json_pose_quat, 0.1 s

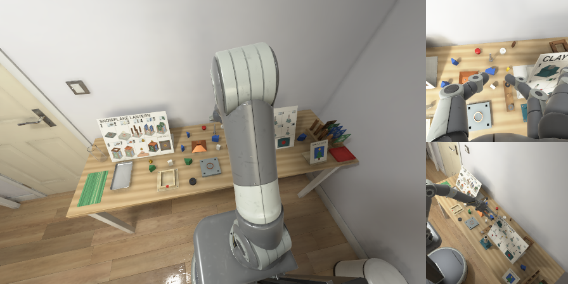R 690 -65 1062, 59 -11 -80, -18 -98 1, 33, tips 0 -29 176, 30 125 157, 0 27 178, -30 125 157. Camera 15 139 1697, 62 -14 -77, -22 -98 0
{"arm": {"position": [0.690, -0.065, 1.062], "rotation": [0.032, 0.944, -0.085, 0.317], "gripper": 0.033, "thumb": [0.000, -0.029, 0.176], "index": [0.030, 0.125, 0.157], "middle": [0.000, 0.027, 0.178], "ring": [-0.030, 0.125, 0.157]}}

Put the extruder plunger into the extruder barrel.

{"arm": {"position": [0.728, -0.027, 1.064], "rotation": [0.014, 0.944, -0.042, 0.327], "index": [0.030, 0.124, 0.158], "middle": [0.000, 0.028, 0.178], "ring": [-0.030, 0.124, 0.157]}}
